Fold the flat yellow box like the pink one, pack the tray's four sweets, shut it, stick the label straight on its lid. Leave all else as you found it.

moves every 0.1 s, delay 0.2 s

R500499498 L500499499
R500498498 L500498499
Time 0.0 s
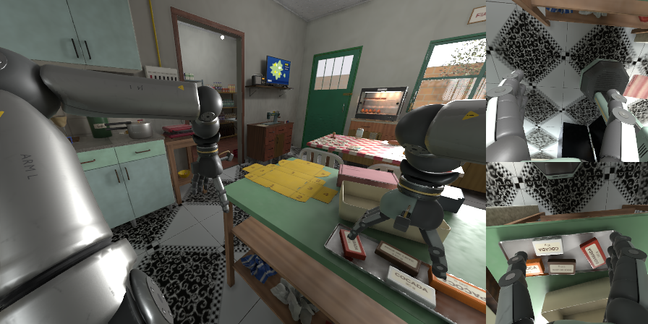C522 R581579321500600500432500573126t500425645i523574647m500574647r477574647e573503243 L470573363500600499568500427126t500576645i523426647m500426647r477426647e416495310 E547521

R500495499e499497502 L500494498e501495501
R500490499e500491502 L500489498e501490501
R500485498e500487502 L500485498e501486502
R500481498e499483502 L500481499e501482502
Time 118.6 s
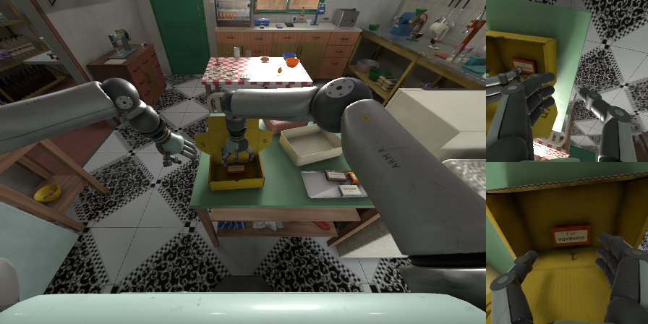C549 R493635376499599512400500493094t500442645i523555646m500555646r477555646e548537322 L438621360519596519403521492040t500530645i523472647m500472647r477473647e374544295 E500549

R555498487t500501500i500499500r500499500
R553498487t500503500i500498500m500498500r500498500e547492493
R553499487499501500500t500501500i500499500m500501500r500501500
R553498487t500501500m500501500r500501500
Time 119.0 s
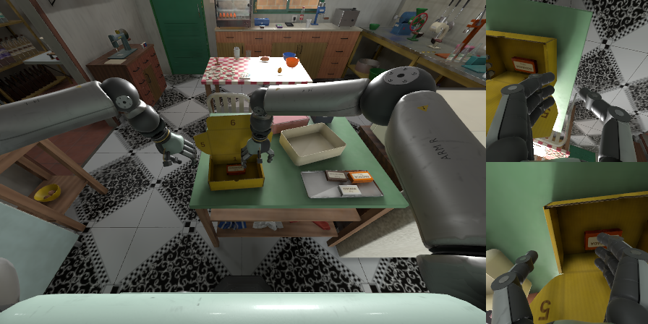C549 R516635371499599511400500493093t500443645i523554647m500553646r477554647e570534320 L438621360519596519403521492040t500530645i523472647m500472647r477473647e373544294 E500549

R553499487r500501500
R553499488499501500500
R553499488e536495482
R554498487499501499500
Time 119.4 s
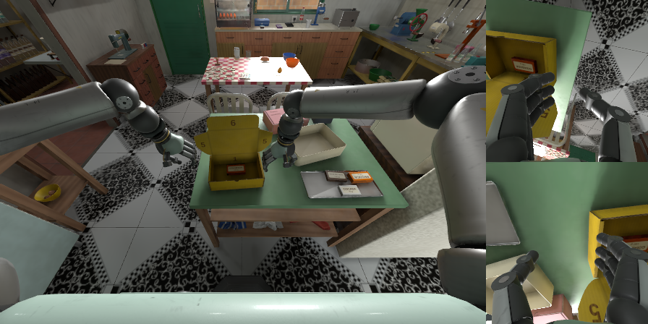C549 R536635366499600510400500494092t500444645i523554647m500554646r477554647e586533315 L438621360519596519403521492040t500530645i523472647m500472647r477473647e373544294 E500549

R553499487
R553502487498500500500
R553504487
R552507487499501500500
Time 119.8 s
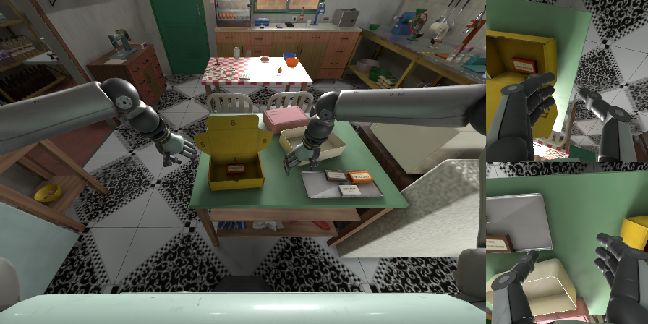C549 R559634362500600508400500496092t500444645i523554647m500554646r477554647e603531306 L438621360519596519403521492040t500530645i523472647m500472647r477473647e373544294 E500549

R551510487e527514478
R551511487499501499500
R551510487
R552510487e521515477
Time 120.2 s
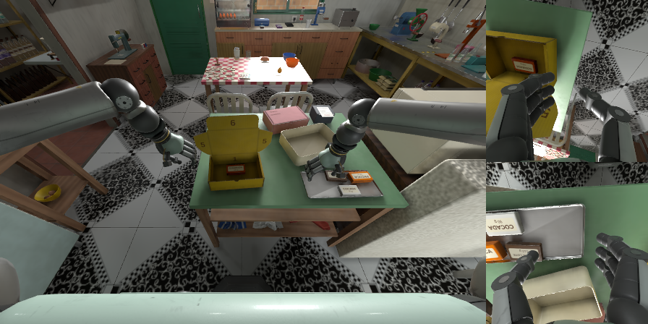C549 R584639356500600507400500496092t500444645i523554647m500554646r477554647e619537292 L438621360519596519403521492040t500530645i523472647m500472647r477473647e373544294 E500549

R552511487499501500500e518516479
R551511486
R546509488500501499500
R529506492
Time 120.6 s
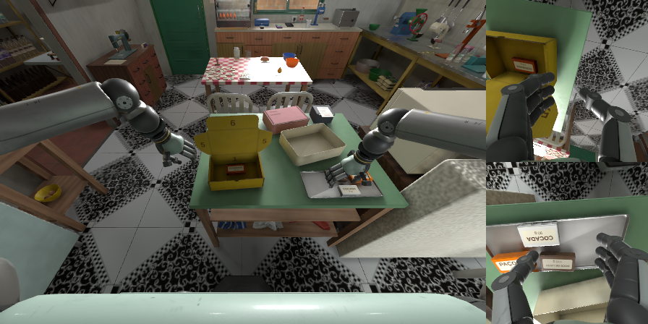C549 R605643351500600505400500497092t500444645i523554647m500554646r477554647e627541284 L438621360519596519403521492040t500530645i523472647m500472647r477473647e373544295 E500549

hold
hold
hold
hold
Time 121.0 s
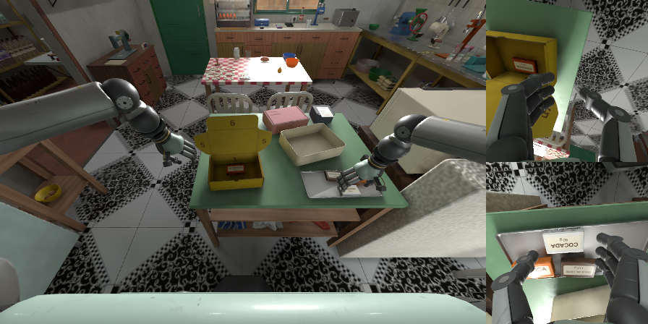C549 R615646349500600505400501498092t500444645i523554647m500554646r477554647e630544279 L438621360519596519403521492040t500530645i523472647m500472647r477473647e372544295 E500549

hold
R499498499
hold
R498498499
hold
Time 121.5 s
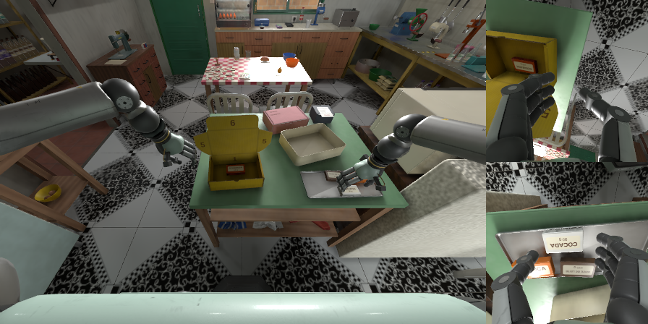C549 R615645349501600505400501498092t500444645i523554647m500554646r477554647e630543279 L438621360519596519403521492040t500530645i523472647m500472647r477473647e373544295 E500549

hold
R503510499500501500500
R505520499e498512505
R504523499500501500500e498515505
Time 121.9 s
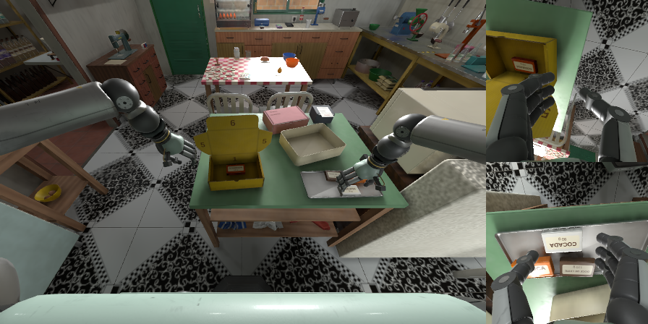C549 R615647349501600505400501499092t500444645i523554647m500554646r477554647e630544279 L438621360519596519403521492040t500530645i523472647m500472647r477473647e373544295 E500549

R501518499500501500500e496511507
R500511499
R499505499
hold
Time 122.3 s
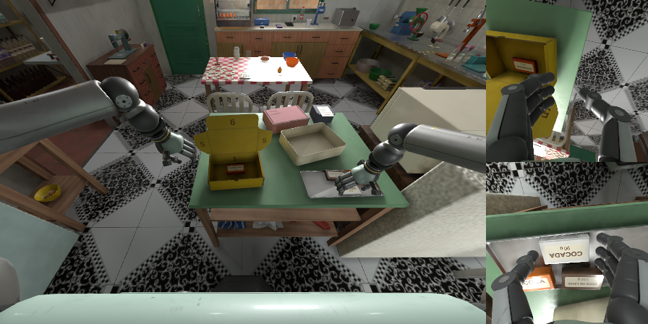C549 R616655349501600505400501500092t500444645i523554647m500554646r477554647e629548281 L438621360519596519403521492040t500530645i523472647m500472647r477473647e372544294 E500549

hold
Rt500502500i500499500m500497501r500498500
Rt500505500i500495500m500494500r500495500
Rt500509500i500492500m500491500r500492500
Rt500511500i500489500m500489500r500490500
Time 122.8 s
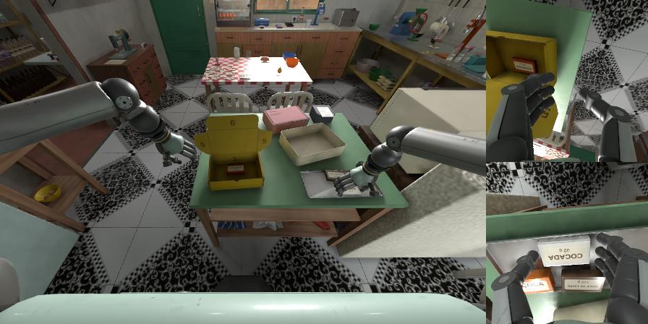C549 R616656349501600505400501500089t500445645i523553647m500552647r477553647e629549281 L438621360519596519403521492040t500530645i523472647m500472647r477473647e373544295 E500549

Ri500489500m500488500r500489500
Rt500497500i500501500m500499500r500501500
Rt500502500i500501500m500499500r500501500
Rt500508500i500499500m500499500r500499500
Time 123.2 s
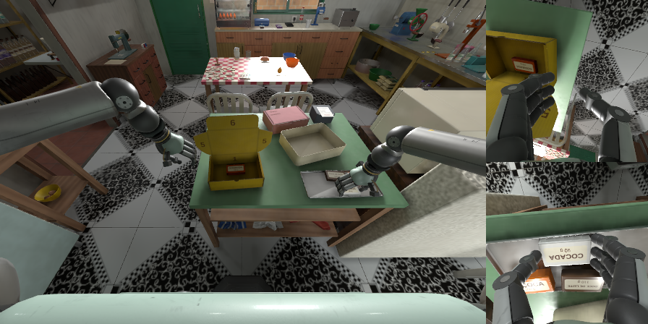C549 R616655349501600505400501500080t500448645i523545647m500545647r477546647e629548281 L438621360519596519403521492040t500530645i523472647m500472647r477473647e373544295 E500549

Rt500511500i500496500m500497500r500496500
Rt500509500
Rt500511500i500492500m500492500r500492500
hold
hold
Rr500494500
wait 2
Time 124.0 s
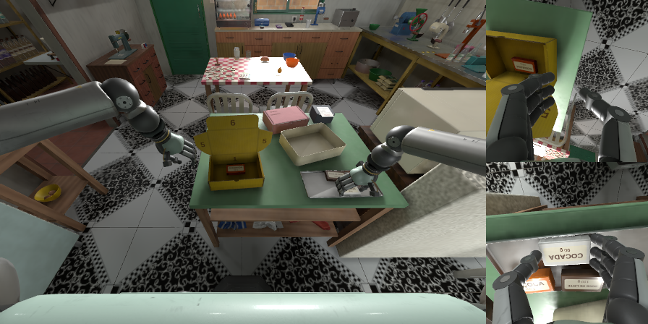C549 R616655349501600505400501500078t500449645i523545647m500545647r477545647e629548281 L438621360519596519403521492040t500530645i523472647m500472647r477473647e373544295 E500549

R500497499
R500482499
R497467499
R482468500500499500500t500509499i500494499m500493499r500493499
R466477503t500509499i500493499m500492499r500492499
R461485505t500501500i500498500m500498500r500498500
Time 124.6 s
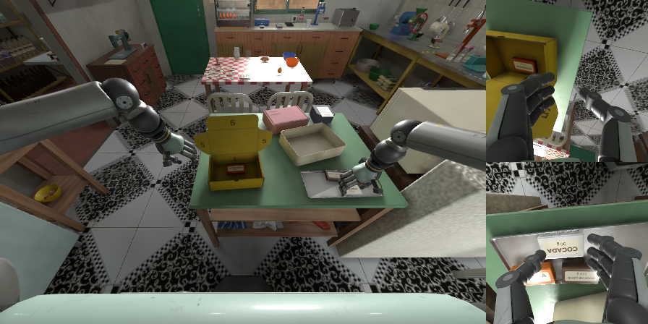C549 R615648349501600505400501500064t500458645i523540647m500540647r477541647e630546279 L438621360519596519403521492040t500530645i523472647m500472647r477473647e372544294 E500549

R476493502t500500501
Rr500502501
hold
hold
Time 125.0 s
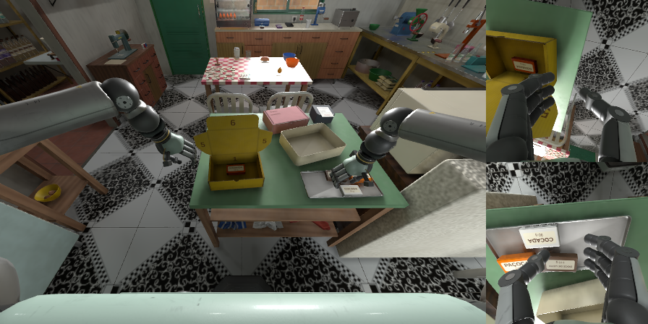C549 R603642350501600505400501499056t500462645i523536646m500535646r477536646e628544282 L438621360519596519403521492040t500530645i523472647m500472647r477473647e373544294 E500549

R504501499t500497500i500504500m500504500r500503500
R507503499t500493499i500507500m500507500r500506499
R509504499t500490499i500510500m500510500r500509499
R509504499t500488500i500511500m500512500r500511500
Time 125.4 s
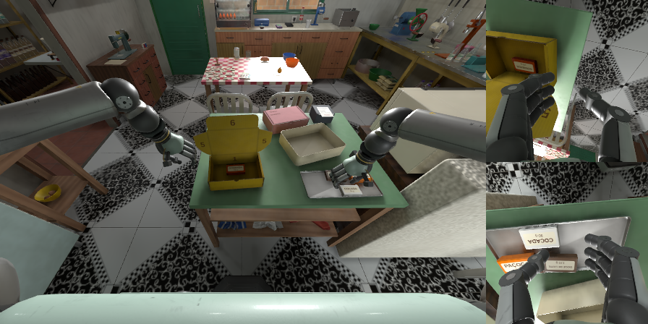C549 R604642350501600505400501499059t500461645i523538647m500537646r477538647e628544282 L438621360519596519403521492040t500530645i523472647m500472647r477473647e373544295 E500549

R509504498t500488500i500512500m500512500r500512500
R509504498t500489500i500510500m500510500r500510500
R509504498
R509504499
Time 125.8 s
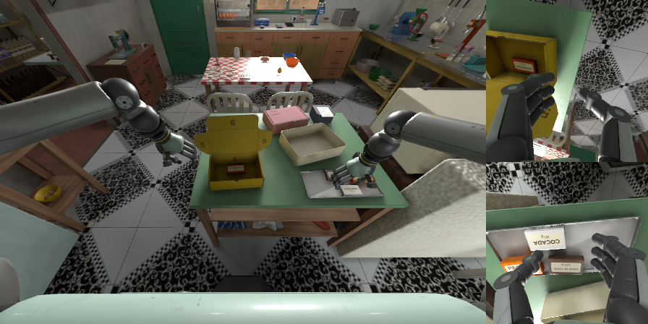C549 R607644350501600505400501499081t500450645i523549647m500549647r477549647e629545281 L438621360519596519403521492040t500530645i523472647m500472647r477473647e373544294 E500549

R509504499
R510504498
R510504498
R509504499
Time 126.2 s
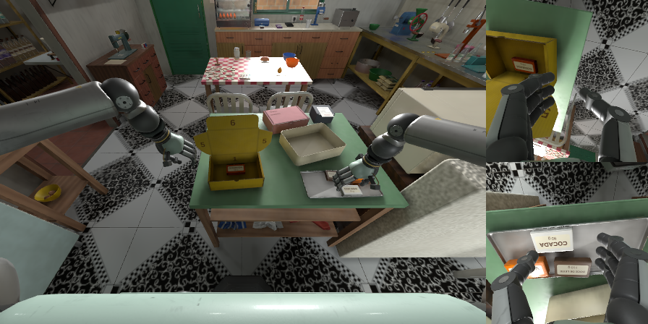C549 R612646350501600505400501499093t500443645i523555647m500555647r477555646e629546280 L438621360519596519403521492040t500530645i523472647m500472647r477473647e373544294 E500549

R509504499
R508503499
R505501499
hold
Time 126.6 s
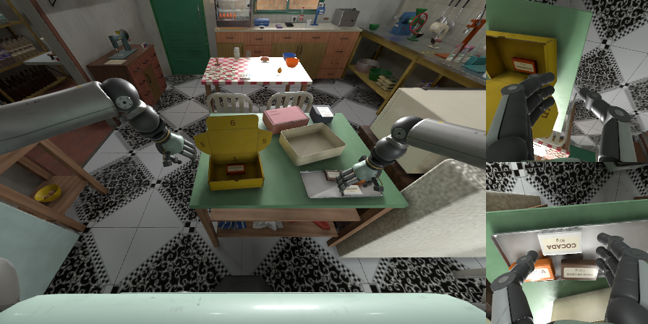C549 R616649350501600505400501499094t500443645i523555647m500555647r477555646e630547280 L438621360519596519403521492040t500530645i523472647m500472647r477473647e373544295 E500549

hold
hold
R499504499
R499510499
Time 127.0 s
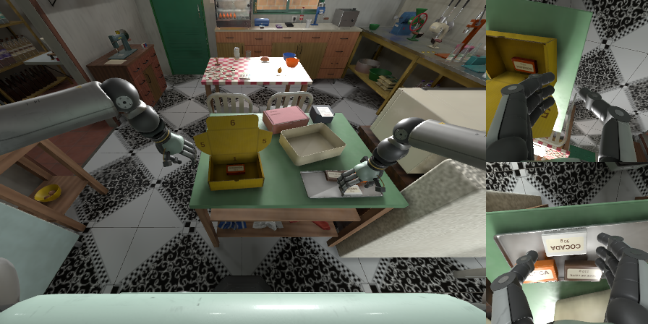C549 R617649350501600505400501499094t500443645i523555647m500555647r477555646e630547279 L438621360519596519403521492040t500530645i523472647m500472647r477473647e373544295 E500549

R499515499
R500516499
R500511499
R500505499
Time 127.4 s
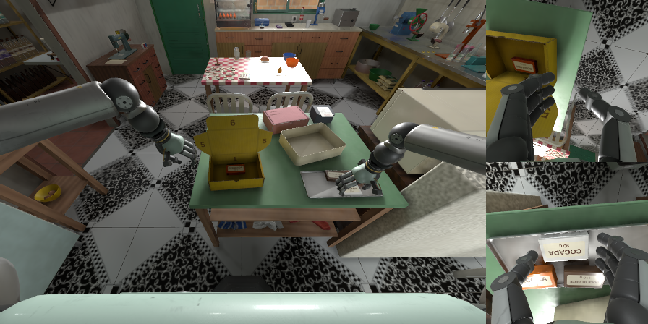C549 R617655350501600505400501499094t500443645i523555647m500555647r477555646e629550281 L438621360519596519403521492040t500530645i523472647m500472647r477473647e373544294 E500549

R499501499
hold
Rt500504500i500499500m500498500r500498500
Rt500508500i500495500m500495500r500494500
Rt500511500i500492500m500491500r500491500
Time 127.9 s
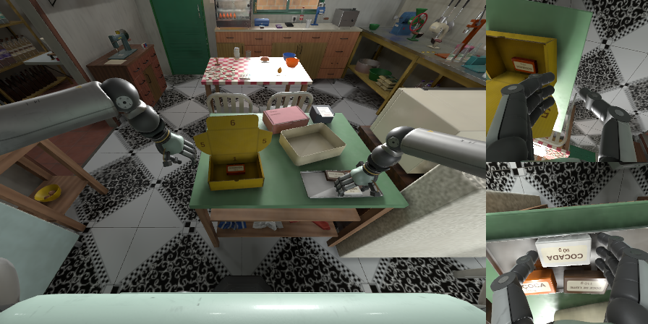C549 R617657350501600505400501499094t500443645i523555647m500555647r477555646e629550281 L438621360519596519403521492040t500530645i523472647m500472647r477473647e373544295 E500549

Rt500510500i500489500m500489500r500489500
Ri500488500m500489500r500488500
Rt500497500i500501500m500499500r500499500
Rt500502500i500501500r500499500
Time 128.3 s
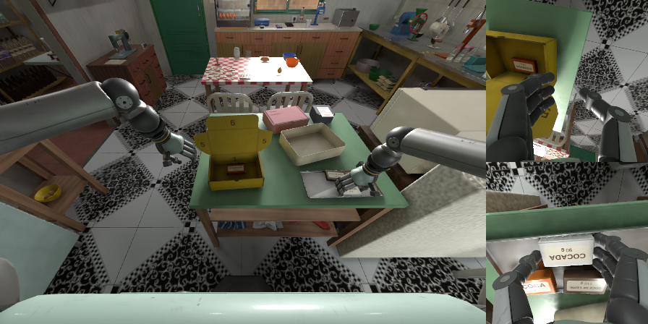C549 R617657350501600505400501499080t500450645i523548647m500548647r477548646e629550281 L438621360519596519403521492040t500530645i523472647m500472647r477473647e373544294 E500549

Rt500508500i500500501m500499500r500498500
Rt500510500i500499500m500497500
Rt500511500i500495500m500494500r500494500
Rt500511500i500494500m500493500r500493500
hold
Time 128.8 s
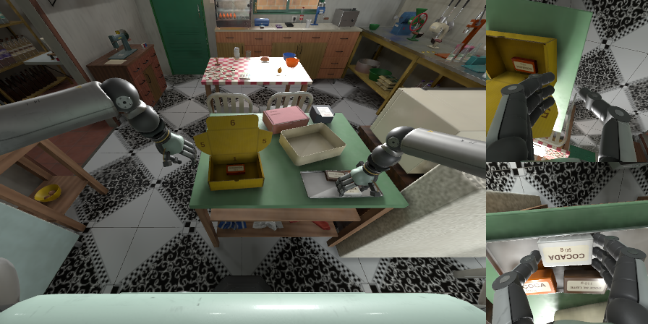C549 R617657350501600505400501499080t500450645i523547647m500547647r477547646e629550281 L438621360519596519403521492040t500530645i523472647m500472647r477473647e373544294 E500549

Rr500493500
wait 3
R500496499
R500481499
R496466499e503486495
R481466501e499485501
R465476503500499500500e493490511
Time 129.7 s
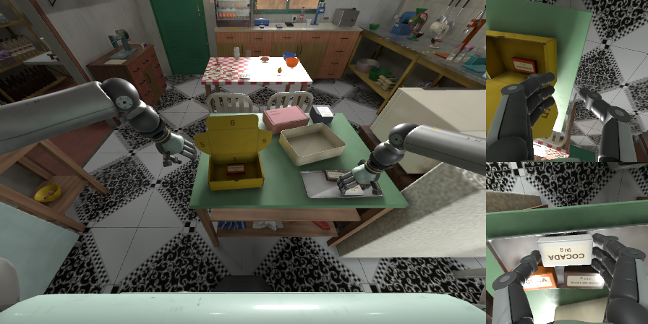C549 R617652350501600505400501499079t500449645i523547647m500547647r477547646e629549280 L438621360519596519403521492040t500530645i523472647m500472647r477473647e372544294 E500549

R453483505e490493516
R448486505500499500500e486494521
R447488505e484495523
R448488505500499500500e481494525
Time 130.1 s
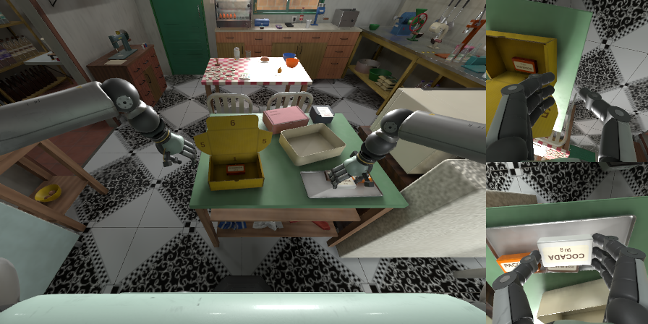C549 R599642352501600505400501498079t500449645i523547647m500547647r477547646e627544284 L438621360519596519403521492040t500530645i523472647m500472647r477473647e373544295 E500549

R448488504e478493526
R447487505500499501500e476493526
R446487505e473493527
R447488504500499500500e469486527
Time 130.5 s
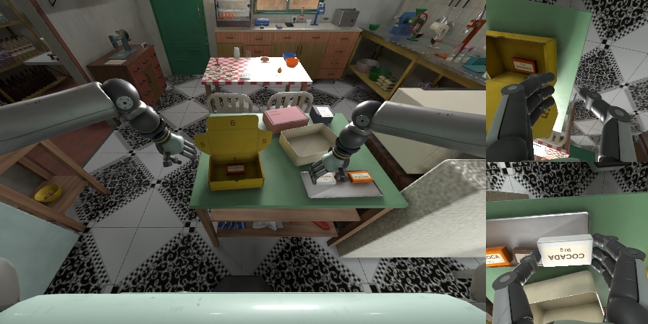C549 R576637354500600505400501496079t500449645i523547647m500547647r477547646e618541295 L438621360519596519403521492040t500530645i523472647m500472647r477473647e373544294 E500549

R448490504500499500500e465485527
R448492505e464491526
R447494505500499501500
R448496505
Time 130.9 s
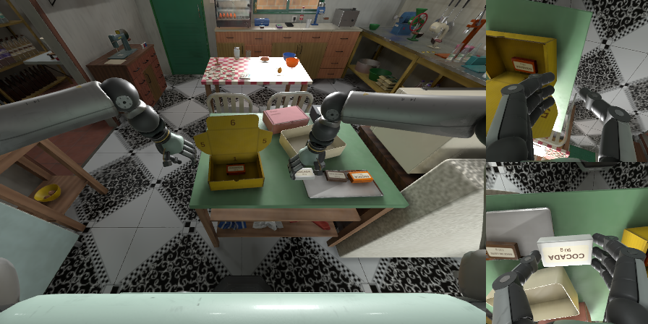C549 R553633356501600505400501495079t500449645i523547647m500547647r477547646e604536306 L438621360519596519403521492040t500530645i523472647m500472647r477473647e373544294 E500549

R447497505500499500500e455492522
R446497505501499500500e451489520
R447496505501499500500e453495517
R446497504500499501500e453502515
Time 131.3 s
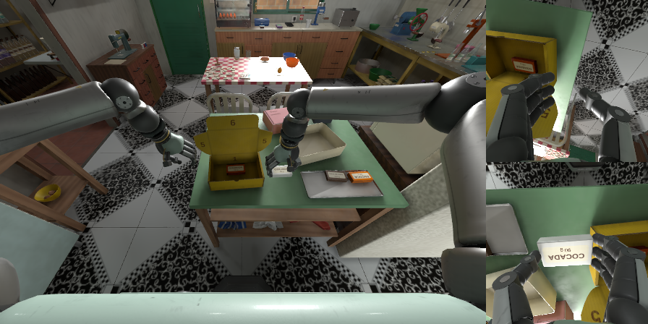C549 R530632359501600505400501494079t500449645i523547647m500547647r477547646e586533315 L438621360519596519403521492040t500530645i523472647m500472647r477473647e373544294 E500549

R447498505500499501500
R448498505
R450498504501499500500
R454499504501498500500
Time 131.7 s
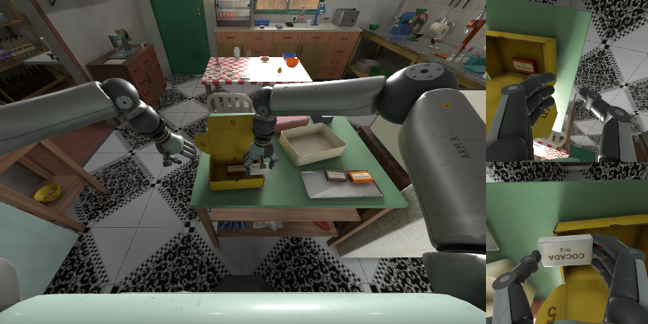C549 R509631361500600505400500493079t500449645i523547647m500547647r477547646e571533320 L438621360519596519403521492040t500530645i523472647m500472647r477473647e373544294 E500549

R461504503
R471511502
R485525501e478517501
R496538499500499500500e486521501
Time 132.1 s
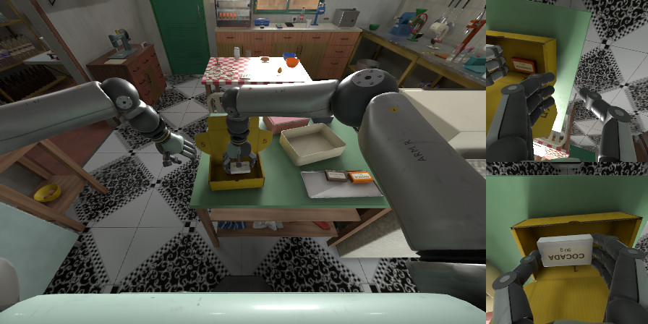C549 R489633363500600505400501491079t500449645i523547647m500547647r477547646e549538322 L438621360519596519403521492040t500530645i523472647m500472647r477473647e374544294 E500549

R501543499
R502542499
R501531499e495527501
R502520498
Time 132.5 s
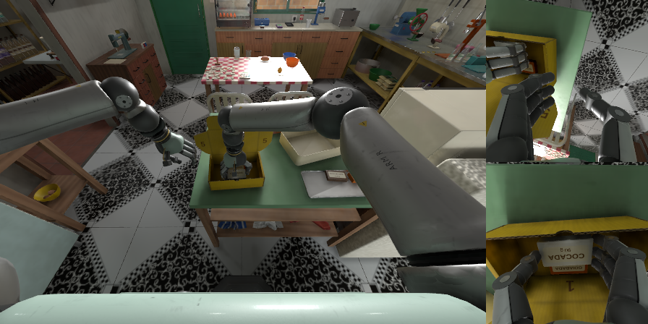C549 R487650363500600505400501490079t500449645i523547647m500547647r477547646e544547322 L438620360519596519403521492040t500530645i523472647m500472647r477473647e373543294 E500549

R502510498
R501504499
hold
hold
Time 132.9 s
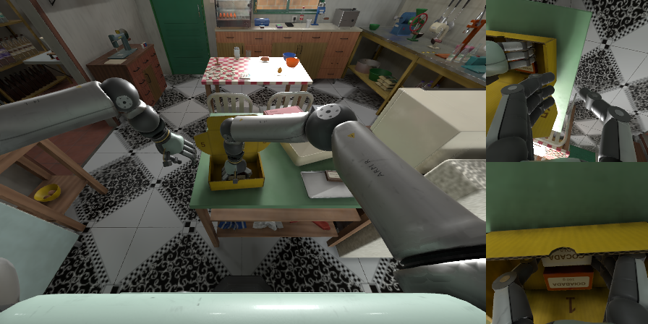C549 R488657363500600505400501490079t500449645i523547647m500547647r477547646e544553322 L438621360519596519403521492040t500530645i523472647m500472647r477473647e373544294 E500549

hold
Rt500506500i500498500m500497500r500497500
Rt500501500i500500501m500500501r500500501
Rt500499500i500501500m500501500r500501500
Rt500499500i500501500m500501500
Rt500499500i500501500m500501500r500501500
Rt500499500i500502500m500501500
Rt500495500i500505500m500505500r500505500
Rt500493500i500507500m500507500r500507500
Rt500496500
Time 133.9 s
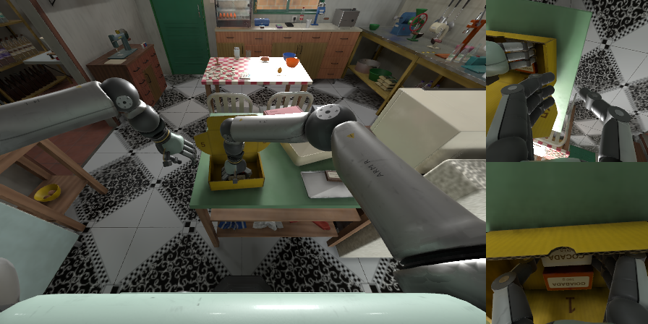C549 R487657363500600505400501490084t500447645i523549647m500549647r477549647e543553322 L438621360519596519403521492040t500530645i523472647m500472647r477473647e373544294 E500549

hold
hold
hold
hold
Ri500500499
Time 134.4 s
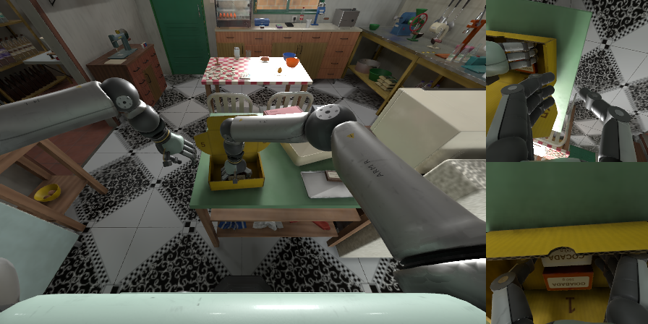C549 R487657363500600505400501490094t500443645i523555647m500555647r477555647e543553322 L438621360519596519403521492040t500530645i523472647m500472647r477473647e373544294 E500549

hold
R501498499
R501486499
R501464499
R504450498t500498500i500503500m500502500r500502500
R508449498501501500500
R521464499501502500500i500502500
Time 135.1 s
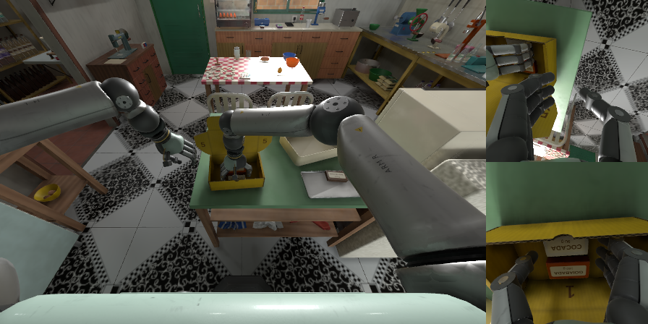C549 R488644363500600506400501490095t500443645i523555646m500555647r477556647e547545322 L438621360519596519403521492040t500530645i523472647m500472647r477473647e373544294 E500549

R539482501500502500500e535485499
R552495502500502500500e542491498
R558498502501502500500e546496496
R558499502501502500500e547497493
